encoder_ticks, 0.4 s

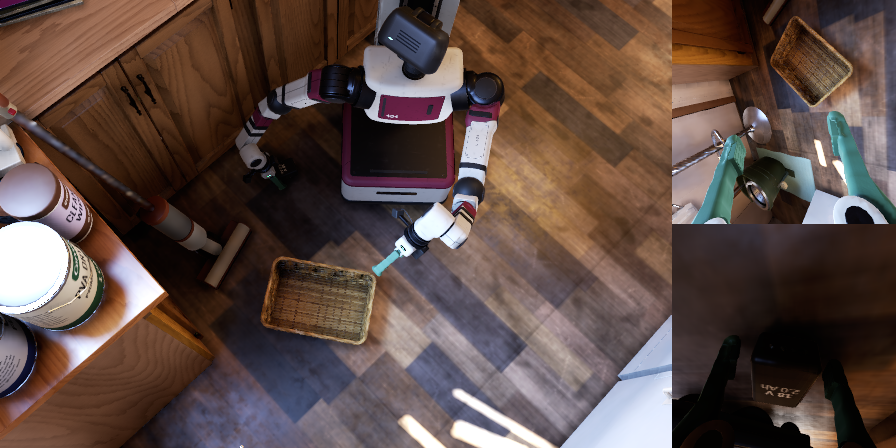R joints -20 40 41 -104 61 -169, 88 -431 31, -12 32 -94, -93 -36 0, 100. L joints 75 4 64 -143 104 -100, 562 -60 558, 28 -48 -83, -62 57 -54, 100. Torso joints 185. Camera 1020 -202 2190, -32 0 -95, -2 100 1
1823,2498,2515,860,2739,122,100,2905,2095,2774,424,3229,914,100,185

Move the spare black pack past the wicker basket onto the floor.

1827,2495,2508,858,2736,119,60,2905,2094,2773,424,3229,914,100,185
